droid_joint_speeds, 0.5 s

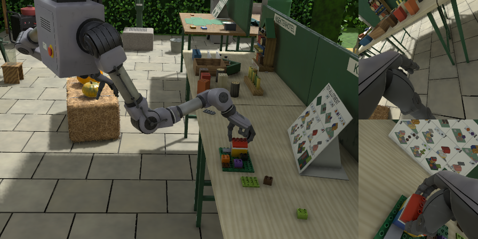R joints 21 5 83 -14 -71 32, 591 -358 71, 1 1 -100, 85 -52 0, 57, tips 16 11 124, 24 83 125, 5 83 125, -12 43 56, -28 40 51. L joints -39 59 111 24 -30 37, 344 483 25, 0 0 -100, -100 0 0, 96, tips 15 12 123, 26 -105 124, 5 -106 125, -16 -106 122, -40 -102 103. Torso joints 490. Base. Camera -470 -1468 819, 51 76 -40, 84 -54 4

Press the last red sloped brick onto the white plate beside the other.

[-0.05, -0.01, -0.02, -0.01, 0.06, 0.02, 0.56, -0.003, 0.000, 0.000, 0.000, 0.000, 0.000, 0.000, 0.000, 0.000, 0.000, 0.000, 0.000, 0.000, 0.000, 0.000, -0.02, 0.02, 0.00, -0.02, 0.02, 0.04, 0.00, 0.000, 0.000, 0.000, 0.000, 0.000, 0.000, 0.000, 0.000, 0.000, 0.000, 0.000, 0.000, 0.000, 0.000, 0.000, -0.001, 0.000, 0.000, 0.000]
